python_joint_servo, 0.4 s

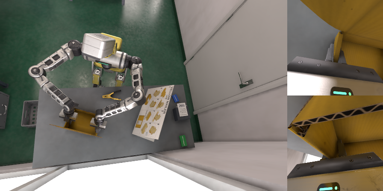R joints 93 35 -102 97 -117 74 -111, 553 -161 26, 47 -11 -88, 5 99 -10, 17. L joints 107 17 -121 87 79 -54 74, 569 64 27, 48 -3 -88, -6 -100 0, 9. Torso joints 354. Base. Camera 630 198 1268, -32 12 -94, -18 96 19
right.servo_j([1.627, 0.609, -1.775, 1.686, -2.045, 1.291, -1.930])
right.gripper.move(0.017)
left.servo_j([1.862, 0.303, -2.113, 1.525, 1.375, -0.942, 1.283])
left.gripper.move(0.009)
torso.move(0.354)
base.move(0.000, 0.000, 0.000)

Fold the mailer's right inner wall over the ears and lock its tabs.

right.servo_j([1.601, 0.587, -1.799, 1.654, -2.069, 1.280, -1.921])
right.gripper.move(0.030)
left.servo_j([1.844, 0.298, -2.119, 1.510, 1.376, -0.932, 1.271])
left.gripper.move(0.008)
torso.move(0.352)
